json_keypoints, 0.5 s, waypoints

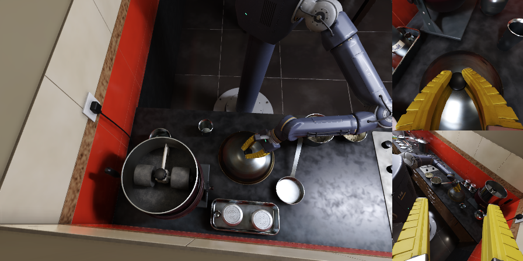R 320 -211 649, 24 84 -49, 97 -18 17, 110. L 553 318 93, 59 -35 -72, -50 -87 1, 18. Camera 892 401 1157, -24 -29 -93, -66 75 -7
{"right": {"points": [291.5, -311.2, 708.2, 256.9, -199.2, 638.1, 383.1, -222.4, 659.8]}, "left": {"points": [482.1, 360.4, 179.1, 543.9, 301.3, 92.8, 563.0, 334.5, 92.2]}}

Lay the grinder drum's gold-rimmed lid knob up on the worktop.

{"right": {"points": [291.4, -311.3, 708.2, 256.9, -199.4, 638.1, 383.1, -222.5, 659.7]}, "left": {"points": [482.6, 360.1, 175.7, 534.2, 283.6, 89.6, 573.4, 351.8, 88.4]}}
